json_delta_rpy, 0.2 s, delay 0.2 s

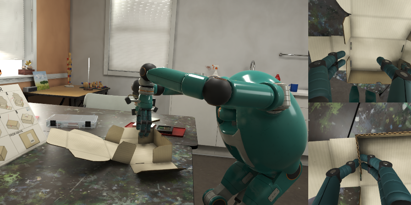R 516 -138 798, -13 1 -99, 1 100 1, 0, tips 0 -6 144, 12 7 146, -12 9 147. L 582 67 875, 7 -1 -100, 0 -100 1, 76, tips 0 51 146, 12 -42 147, -12 -42 147. Base. Camera 854 1056 1144, -30 -94 -15, -95 30 6

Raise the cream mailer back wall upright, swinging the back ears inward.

{"left": {"position": {"x": 13.6, "y": 10.5, "z": -22.3}, "grip": 0.35, "thumb": {"thumb_x": 0.0, "thumb_y": -5.9, "thumb_z": 0.0}, "index": {"index_x": 0.0, "index_y": 7.3, "index_z": 0.1}, "middle": {"middle_x": 0.0, "middle_y": 7.6, "middle_z": 0.0}}}
